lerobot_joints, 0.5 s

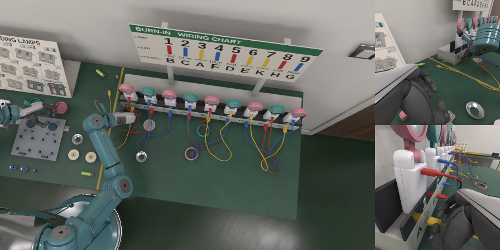R joints 47 23 -35 84 -13 -99 129, 628 -345 34, 58 -9 -81, -14 -99 1, 4, tips 16 34 106, 18 60 109, 7 45 62. L joints 59 22 -49 88 70 -60 27, 539 -16 100, -31 -53 -79, -87 50 0, 12, tips 17 -28 106, 17 -66 108, 6 -44 74. Torso joints 255. Base. Camera 245 -617 1357, 24 1 -97, 7 -100 1
{"right_j1.pos": 46.6, "right_j2.pos": 22.9, "right_j3.pos": -34.7, "right_j4.pos": 83.7, "right_j5.pos": -13.0, "right_j6.pos": -98.7, "right_j7.pos": 129.5, "right_grip.pos": 4, "right_thumb_x.pos": 15.8, "right_thumb_y.pos": 33.5, "right_thumb_z.pos": 106.3, "right_index_x.pos": 18.4, "right_index_y.pos": 59.8, "right_index_z.pos": 108.7, "right_middle_x.pos": 6.5, "right_middle_y.pos": 44.7, "right_middle_z.pos": 62.4, "left_j1.pos": 59.2, "left_j2.pos": 21.5, "left_j3.pos": -49.1, "left_j4.pos": 88.1, "left_j5.pos": 70.4, "left_j6.pos": -60.3, "left_j7.pos": 27.0, "left_grip.pos": 12, "left_thumb_x.pos": 17.4, "left_thumb_y.pos": -28.3, "left_thumb_z.pos": 106.3, "left_index_x.pos": 17.4, "left_index_y.pos": -66.0, "left_index_z.pos": 107.7, "left_middle_x.pos": 6.4, "left_middle_y.pos": -43.8, "left_middle_z.pos": 73.9, "t1.pos": 255.0, "forward.pos": 0.0, "left.pos": 0.0, "turn_left.pos": 0.0}

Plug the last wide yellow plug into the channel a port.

{"right_j1.pos": 48.0, "right_j2.pos": 21.9, "right_j3.pos": -34.6, "right_j4.pos": 81.3, "right_j5.pos": -12.8, "right_j6.pos": -98.6, "right_j7.pos": 129.1, "right_grip.pos": 0, "right_thumb_x.pos": 19.8, "right_thumb_y.pos": 53.8, "right_thumb_z.pos": 94.2, "right_index_x.pos": 22.1, "right_index_y.pos": 40.1, "right_index_z.pos": 95.9, "right_middle_x.pos": 6.5, "right_middle_y.pos": 44.7, "right_middle_z.pos": 62.3, "left_j1.pos": 59.2, "left_j2.pos": 21.4, "left_j3.pos": -49.1, "left_j4.pos": 87.8, "left_j5.pos": 70.5, "left_j6.pos": -60.3, "left_j7.pos": 26.8, "left_grip.pos": 12, "left_thumb_x.pos": 17.4, "left_thumb_y.pos": -28.4, "left_thumb_z.pos": 106.3, "left_index_x.pos": 17.3, "left_index_y.pos": -65.9, "left_index_z.pos": 107.6, "left_middle_x.pos": 6.4, "left_middle_y.pos": -43.8, "left_middle_z.pos": 74.1, "t1.pos": 255.0, "forward.pos": 0.0, "left.pos": 0.0, "turn_left.pos": 0.0}
